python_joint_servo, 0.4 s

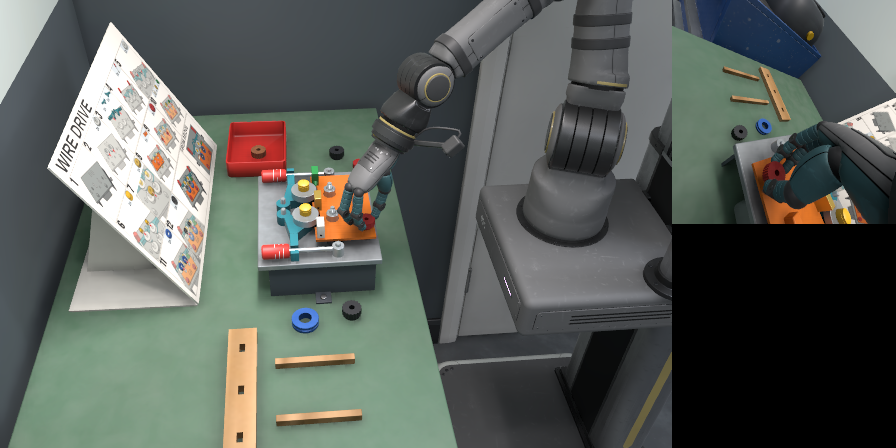R joints -68 -25 -59 136 -14 23 -17, 400 71 931, 1 -1 -100, 85 53 0, 17, tips 13 24 104, 21 54 106, 4 54 105. Torso joints 484. Base. Camera 507 832 1583, -6 -75 -66, -100 8 0
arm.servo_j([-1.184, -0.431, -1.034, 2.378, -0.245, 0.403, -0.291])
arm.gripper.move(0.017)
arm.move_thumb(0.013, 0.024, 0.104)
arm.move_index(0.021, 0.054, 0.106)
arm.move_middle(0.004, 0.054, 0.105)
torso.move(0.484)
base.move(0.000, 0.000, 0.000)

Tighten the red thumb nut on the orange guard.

arm.servo_j([-0.521, -0.216, -0.159, 2.406, -0.812, 0.547, 1.230])
arm.gripper.move(0.003)
arm.move_thumb(0.016, 0.043, 0.097)
arm.move_index(0.018, 0.042, 0.101)
arm.move_middle(0.004, 0.045, 0.101)
